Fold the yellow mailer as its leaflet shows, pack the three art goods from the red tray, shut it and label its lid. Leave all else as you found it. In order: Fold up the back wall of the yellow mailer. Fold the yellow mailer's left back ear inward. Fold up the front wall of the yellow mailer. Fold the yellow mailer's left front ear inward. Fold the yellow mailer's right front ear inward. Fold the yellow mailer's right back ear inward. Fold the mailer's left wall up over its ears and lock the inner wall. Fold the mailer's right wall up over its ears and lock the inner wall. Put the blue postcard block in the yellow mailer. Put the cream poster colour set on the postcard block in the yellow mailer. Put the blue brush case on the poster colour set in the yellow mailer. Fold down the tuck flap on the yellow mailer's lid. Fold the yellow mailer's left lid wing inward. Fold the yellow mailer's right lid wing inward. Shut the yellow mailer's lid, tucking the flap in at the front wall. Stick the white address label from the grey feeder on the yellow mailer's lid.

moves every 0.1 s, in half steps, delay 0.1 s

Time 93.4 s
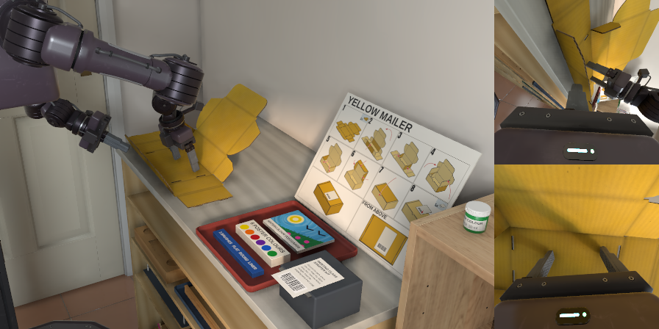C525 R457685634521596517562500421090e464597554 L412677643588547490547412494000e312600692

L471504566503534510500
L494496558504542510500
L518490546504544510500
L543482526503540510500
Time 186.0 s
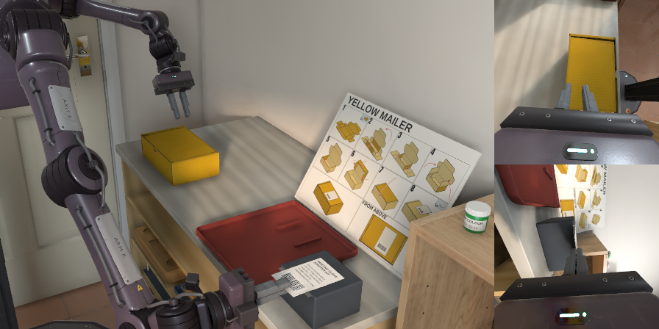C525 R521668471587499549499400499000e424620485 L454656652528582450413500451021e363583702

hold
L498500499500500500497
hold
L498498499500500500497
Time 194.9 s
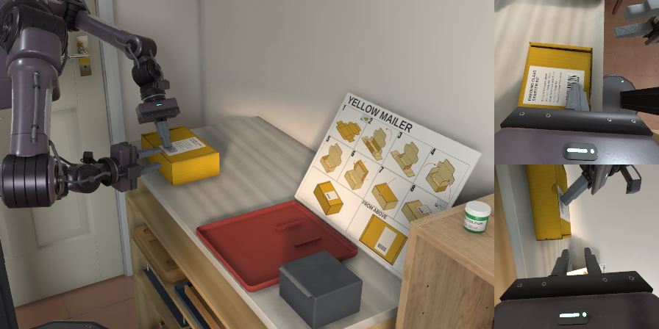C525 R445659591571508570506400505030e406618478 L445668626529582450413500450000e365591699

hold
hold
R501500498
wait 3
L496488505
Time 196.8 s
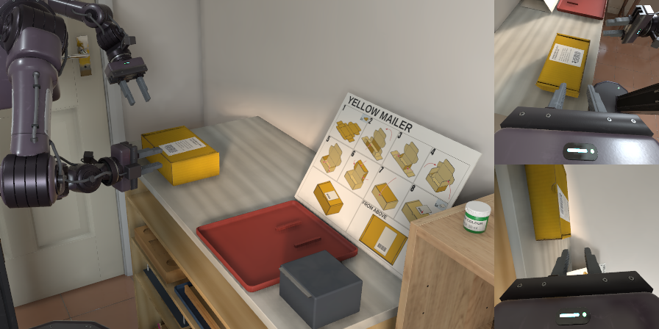C525 R445659591571508570506400505030e406618478 L422645655544572446423500437040e321575703

L494496504
L501500498500500500500
hold
hold
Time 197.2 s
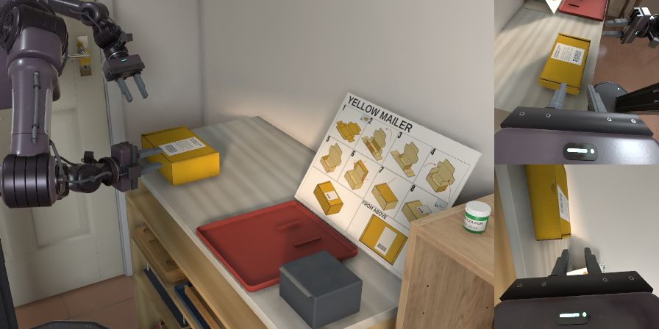C525 R446659591571508570506400505030e406618478 L421644657545571446423500436040e317573702

hold
hold
hold
hold
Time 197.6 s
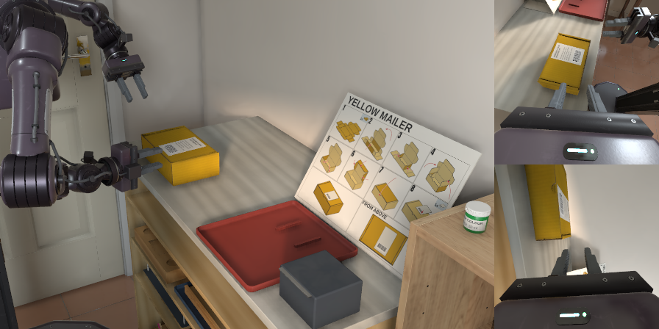C525 R445659591571508570506400505030e406618478 L421644657545571446423500436040e317573702

hold
hold
hold
hold
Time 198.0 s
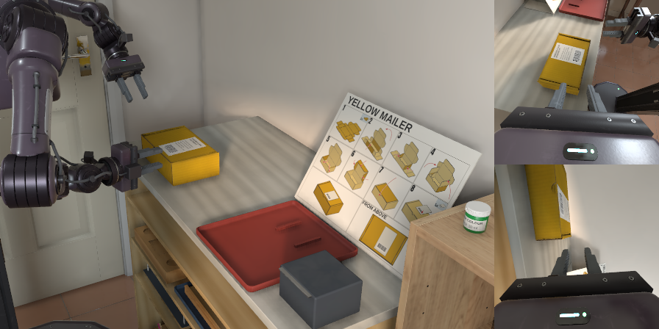C525 R445659591571508570506400505030e406618478 L421644657545571446423500436040e317573702

done
